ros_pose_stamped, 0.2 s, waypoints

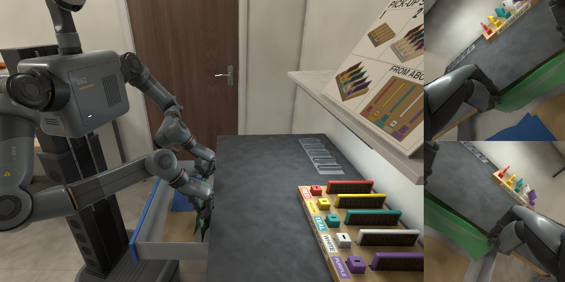R 511 -91 840, 0 1 -100, 96 28 0, 0, tips 16 34 123, 23 47 124, 6 47 124, -13 47 121. L 455 98 838, 0 0 -100, -96 -29 0, 0, tips 17 -36 123, 24 -50 125, 6 -47 124, -13 -47 121. Base. Camera 753 -622 1379, -31 84 -45, 94 33 -5
right_pose: {position: {x: 0.5113, y: -0.0912, z: 0.8400}, orientation: {x: -0.602, y: -0.799, z: -0.003, w: 0.003}}
right_gripper: {position: 0.0000}
right_thumb: {thumb_x: 0.0162, thumb_y: 0.0340, thumb_z: 0.1228}
right_index: {index_x: 0.0235, index_y: 0.0470, index_z: 0.1238}
right_middle: {middle_x: 0.0056, middle_y: 0.0473, middle_z: 0.1245}
right_ring: {ring_x: -0.0126, ring_y: 0.0473, ring_z: 0.1213}
left_pose: {position: {x: 0.4545, y: 0.0977, z: 0.8383}, orientation: {x: -0.802, y: 0.598, z: 0.001, w: 0.000}}
left_gripper: {position: 0.0000}
left_thumb: {thumb_x: 0.0173, thumb_y: -0.0359, thumb_z: 0.1230}
left_index: {index_x: 0.0237, index_y: -0.0502, index_z: 0.1249}
left_middle: {middle_x: 0.0056, middle_y: -0.0470, middle_z: 0.1241}
left_ring: {ring_x: -0.0126, ring_y: -0.0471, ring_z: 0.1212}
base: {forward: 0.0000, left: 0.0000, turn_left: 0.000}

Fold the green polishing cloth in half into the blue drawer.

right_pose: {position: {x: 0.5113, y: -0.0912, z: 0.8300}, orientation: {x: -0.602, y: -0.798, z: -0.004, w: -0.003}}
right_thumb: {thumb_x: 0.0213, thumb_y: 0.0655, thumb_z: 0.1088}
right_index: {index_x: 0.0224, index_y: 0.0284, index_z: 0.1142}
right_middle: {middle_x: 0.0056, middle_y: 0.0371, middle_z: 0.1185}
right_ring: {ring_x: -0.0122, ring_y: 0.0482, ring_z: 0.1213}
left_pose: {position: {x: 0.4592, y: 0.0993, z: 0.8283}, orientation: {x: -0.799, y: 0.601, z: -0.003, w: 0.001}}
left_thumb: {thumb_x: 0.0213, thumb_y: -0.0672, thumb_z: 0.1086}
left_index: {index_x: 0.0217, index_y: -0.0285, index_z: 0.1146}
left_middle: {middle_x: 0.0056, middle_y: -0.0378, middle_z: 0.1187}
left_ring: {ring_x: -0.0128, ring_y: -0.0470, ring_z: 0.1212}
base: {forward: -0.0001, left: 0.0000, turn_left: 0.000}
